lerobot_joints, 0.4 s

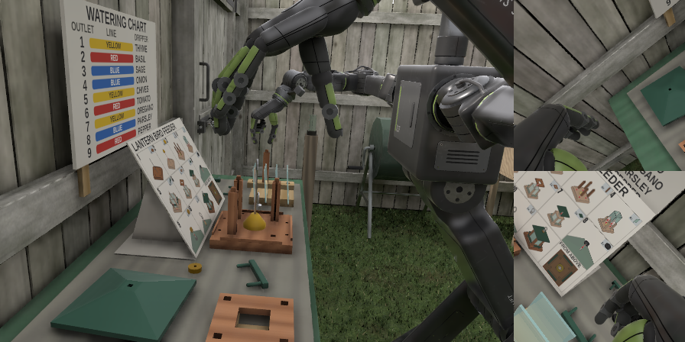R joints 106 81 -105 116 82 -53 19, 456 -331 1026, 0 1 -100, 95 33 1, 20, tips 15 22 124, 15 71 126, 6 43 74, -10 40 66, -21 39 59. L joints 51 90 -12 90 90 -92 0, 389 543 1209, 0 0 -100, -100 0 0, 96, tips 15 12 123, 21 -106 124, 4 -106 125, -13 -107 122, -28 -104 102. Torso joints 450. Base. Camera 382 971 1271, 7 -96 -26, -100 -8 4
{"right_j1.pos": 106.3, "right_j2.pos": 81.3, "right_j3.pos": -105.5, "right_j4.pos": 115.6, "right_j5.pos": 82.0, "right_j6.pos": -53.3, "right_j7.pos": 18.7, "right_grip.pos": 21, "right_thumb_x.pos": 14.8, "right_thumb_y.pos": 22.0, "right_thumb_z.pos": 124.3, "right_index_x.pos": 15.1, "right_index_y.pos": 71.5, "right_index_z.pos": 125.8, "right_middle_x.pos": 6.3, "right_middle_y.pos": 43.1, "right_middle_z.pos": 73.9, "right_ring_x.pos": -9.8, "right_ring_y.pos": 40.3, "right_ring_z.pos": 65.6, "right_little_x.pos": -21.5, "right_little_y.pos": 39.1, "right_little_z.pos": 59.3, "left_j1.pos": 51.1, "left_j2.pos": 89.8, "left_j3.pos": -12.0, "left_j4.pos": 89.6, "left_j5.pos": 89.9, "left_j6.pos": -92.2, "left_j7.pos": -0.3, "left_grip.pos": 100, "left_thumb_x.pos": 15.0, "left_thumb_y.pos": 12.0, "left_thumb_z.pos": 123.1, "left_index_x.pos": 21.1, "left_index_y.pos": -105.6, "left_index_z.pos": 124.2, "left_middle_x.pos": 4.0, "left_middle_y.pos": -106.2, "left_middle_z.pos": 125.3, "left_ring_x.pos": -12.6, "left_ring_y.pos": -106.9, "left_ring_z.pos": 121.5, "left_little_x.pos": -28.1, "left_little_y.pos": -104.4, "left_little_z.pos": 102.2, "t1.pos": 450.2, "forward.pos": 0.0, "left.pos": 0.0, "turn_left.pos": 0.0}

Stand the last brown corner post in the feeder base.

{"right_j1.pos": 103.9, "right_j2.pos": 89.4, "right_j3.pos": -104.0, "right_j4.pos": 112.0, "right_j5.pos": 75.8, "right_j6.pos": -55.2, "right_j7.pos": 25.2, "right_grip.pos": 21, "right_thumb_x.pos": 15.1, "right_thumb_y.pos": 21.3, "right_thumb_z.pos": 124.3, "right_index_x.pos": 15.5, "right_index_y.pos": 72.1, "right_index_z.pos": 125.8, "right_middle_x.pos": 6.2, "right_middle_y.pos": 43.1, "right_middle_z.pos": 74.0, "right_ring_x.pos": -9.9, "right_ring_y.pos": 40.3, "right_ring_z.pos": 65.7, "right_little_x.pos": -21.2, "right_little_y.pos": 39.1, "right_little_z.pos": 59.1, "left_j1.pos": 51.2, "left_j2.pos": 89.8, "left_j3.pos": -12.0, "left_j4.pos": 89.7, "left_j5.pos": 89.8, "left_j6.pos": -92.3, "left_j7.pos": -0.3, "left_grip.pos": 100, "left_thumb_x.pos": 15.0, "left_thumb_y.pos": 12.0, "left_thumb_z.pos": 123.1, "left_index_x.pos": 21.1, "left_index_y.pos": -105.6, "left_index_z.pos": 124.2, "left_middle_x.pos": 4.0, "left_middle_y.pos": -106.2, "left_middle_z.pos": 125.3, "left_ring_x.pos": -12.6, "left_ring_y.pos": -106.9, "left_ring_z.pos": 121.5, "left_little_x.pos": -28.1, "left_little_y.pos": -104.4, "left_little_z.pos": 102.2, "t1.pos": 450.2, "forward.pos": 0.0, "left.pos": -0.2, "turn_left.pos": 0.0}
